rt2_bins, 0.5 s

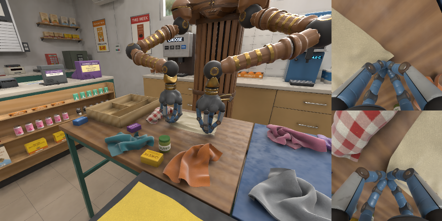R 599 -17 37, 0 0 -100, -2 100 0, 10, tips 0 -16 176, 14 0 175, 0 14 175, -13 0 175. L 594 198 38, 0 0 -100, -7 100 0, 2, tips 0 10 181, 11 0 181, -1 -11 181, -12 0 180. Base. Camera 1256 401 391, -77 -53 -36, -56 83 -2

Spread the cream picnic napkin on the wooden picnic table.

0 128 128 128 128 128 128 246 128 129 128 127 128 127 128 126 127 129 128 127 124 128 132 128 128 152 240 128 139 129 141 128 130 128 115 130 118 128 130 128 128 128
